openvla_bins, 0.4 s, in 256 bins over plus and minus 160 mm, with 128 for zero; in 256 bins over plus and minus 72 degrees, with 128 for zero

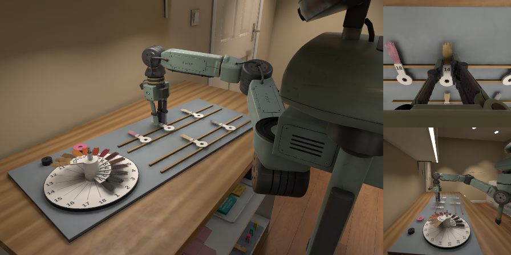R -126 -28 1104, 2 91 41, 66 -32 68, 18. Base. Camera 518, 3 -89 -45

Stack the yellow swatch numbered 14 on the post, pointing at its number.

109 93 65 129 109 119 37 128 128 128
